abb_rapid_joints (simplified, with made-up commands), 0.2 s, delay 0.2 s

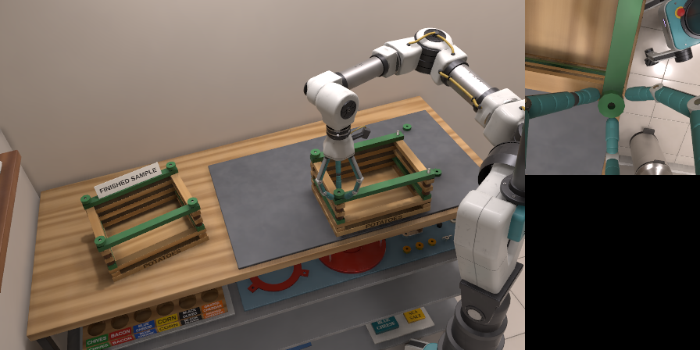R joints 106 28 -91 105 -79 92 129, 434 -3 176, 0 0 -100, -62 79 0, 33, tips 0 -23 199, 20 11 199, -20 11 200. Torso joints 312. Base. Camera -151 800 1144, 55 -50 -66, -74 -67 -11
MoveAbsJ [105.7,28.1,-91.1,105.4,-78.7,91.7,129.3], v10, fine, tool0;
g_MoveTo 32.8;
Set_thumb [0.0,-22.6,198.7];
Set_index [19.8,11.3,199.4];
Set_middle [-20.0,11.4,199.7];
Set_torso [311.9];
Set_base [0.0,0.0,0.0];

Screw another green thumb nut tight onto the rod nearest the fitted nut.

MoveAbsJ [103.0,27.9,-87.9,105.4,-80.6,94.0,70.5], v80, fine, tool0;
g_MoveTo 35.4;
Set_thumb [0.0,-23.6,199.7];
Set_index [20.8,12.3,199.4];
Set_middle [-20.6,11.8,199.7];
Set_base [0.0,-0.1,0.0];
